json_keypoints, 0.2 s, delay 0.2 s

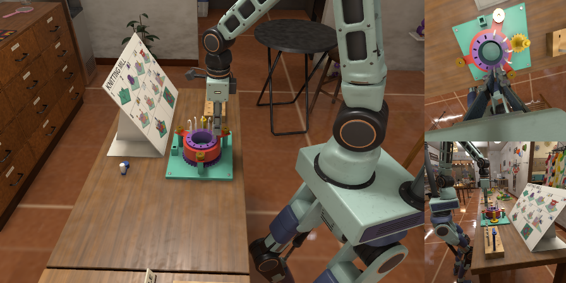R 275 -288 986, 0 0 -100, -34 -94 0, 8. Base. Camera 532 463 1573, -24 -74 -63, -95 30 0
{"arm": {"points": [275.4, -287.8, 1105.9, 280.2, -274.6, 985.9, 270.7, -300.9, 985.9]}, "base": [0.0, 0.0, 0.000]}

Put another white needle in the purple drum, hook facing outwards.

{"arm": {"points": [274.4, -291.8, 1151.6, 279.2, -278.0, 1031.6, 269.3, -305.2, 1031.6]}}
